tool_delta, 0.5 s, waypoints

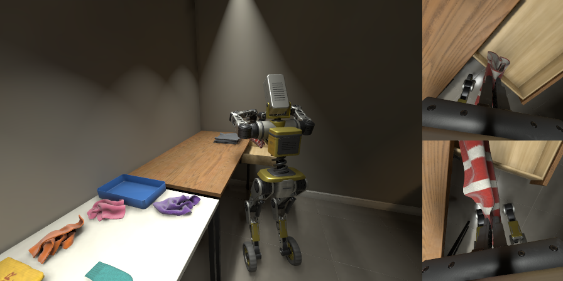R 421 453 1463, 0 100 0, 99 0 16, 5. L 390 453 1660, 0 100 0, 99 0 17, 4. Base. Camera 1430, -1 29 96, 100 3 0

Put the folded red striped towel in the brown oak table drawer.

R502502500500500500495 L501503501500500500499 B599492395
